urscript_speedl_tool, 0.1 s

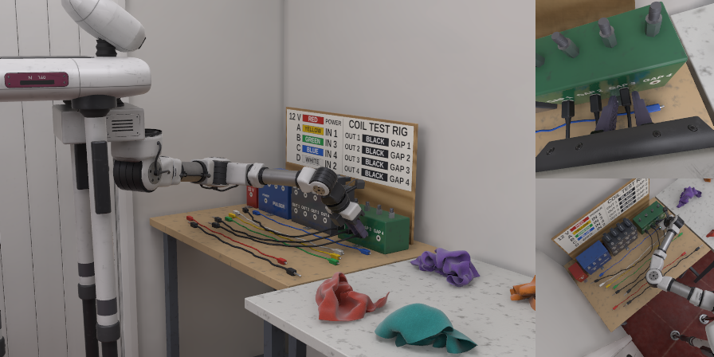R 277 562 2050, 53 77 36, 55 1 -83, 26. Base. Camera 617, 0 19 98, 100 0 0

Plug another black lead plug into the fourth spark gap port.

speedl(in_tool([0.002, 0.000, -0.125, -0.06, 0.00, 0.07]), a=5)
rq_move(195)
set_base([0.000, 0.000, 0.00])
